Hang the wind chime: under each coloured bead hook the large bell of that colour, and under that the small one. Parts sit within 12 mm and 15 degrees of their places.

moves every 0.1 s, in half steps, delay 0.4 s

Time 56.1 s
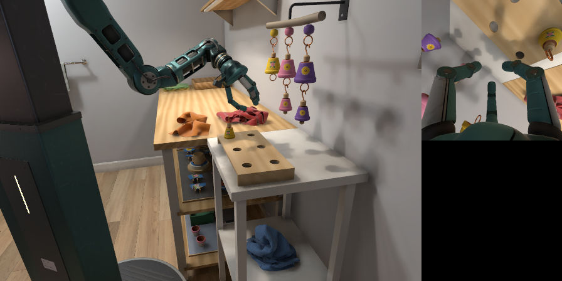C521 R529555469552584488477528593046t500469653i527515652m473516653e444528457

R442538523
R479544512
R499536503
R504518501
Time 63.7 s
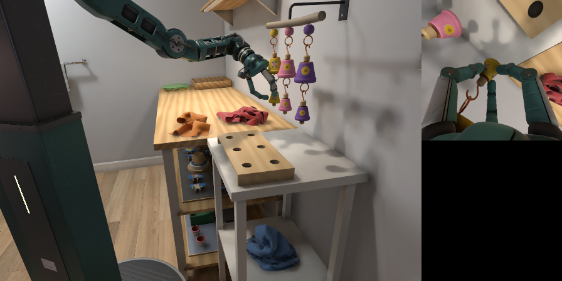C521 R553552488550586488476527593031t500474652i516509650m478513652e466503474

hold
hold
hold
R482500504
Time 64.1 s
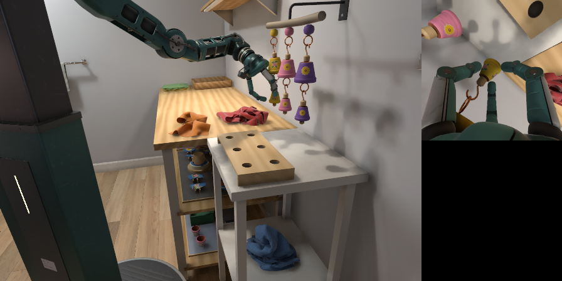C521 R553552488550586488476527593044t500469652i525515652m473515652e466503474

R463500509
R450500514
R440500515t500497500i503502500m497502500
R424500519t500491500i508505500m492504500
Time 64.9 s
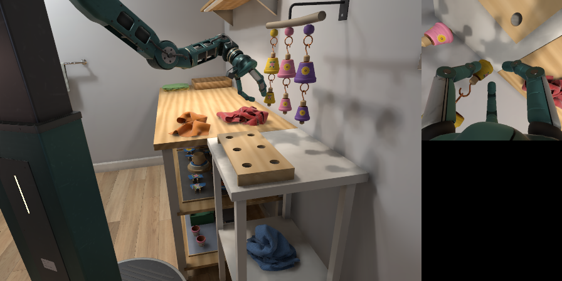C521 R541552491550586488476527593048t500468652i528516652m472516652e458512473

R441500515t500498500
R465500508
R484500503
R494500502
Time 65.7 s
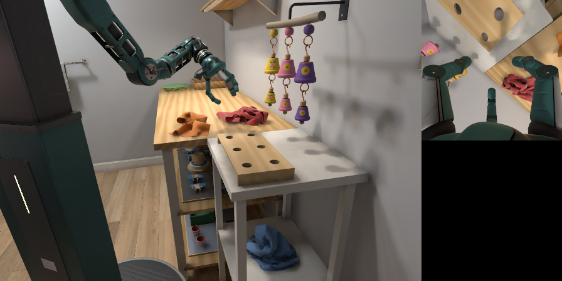C521 R514552498550586488476527593085t500449652i544525652m456525652e440524472

hold
hold
hold
hold
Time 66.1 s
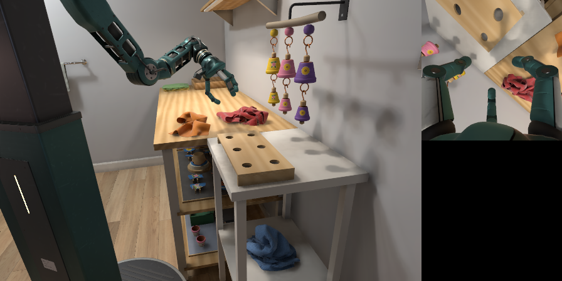C521 R514552498550586488476527593085t500449652i544525652m456525652e440524472

hold
hold
hold
hold
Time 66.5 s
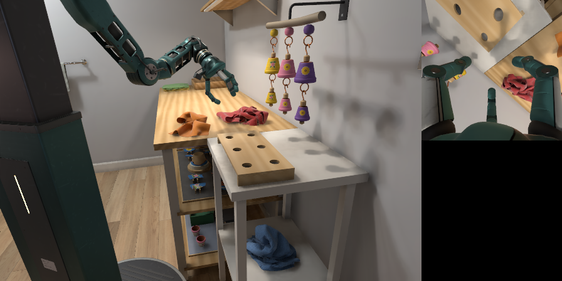C521 R514552498550586488476527593085t500449652i544525652m456525652e440524472

hold
hold
hold
hold
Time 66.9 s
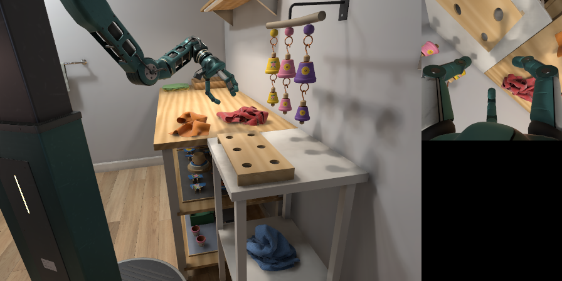C521 R514552498550586488476527593085t500449652i544525652m456525652e440524472

hold
hold
hold
hold
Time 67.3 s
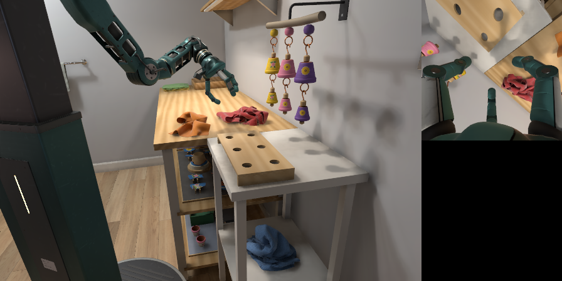C521 R514552498550586488476527593085t500449652i544525652m456525652e440524472

hold
hold
hold
hold
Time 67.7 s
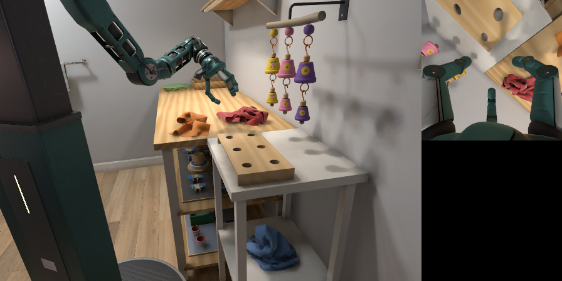C521 R514552498550586488476527593085t500449652i544525652m456525652e440524472

hold
hold
hold
hold
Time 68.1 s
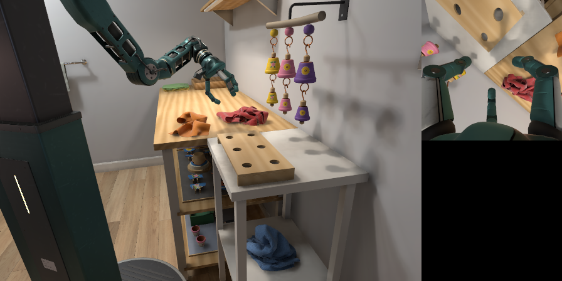C521 R514552498550586488476527593085t500449652i544525652m456525652e440524472

done
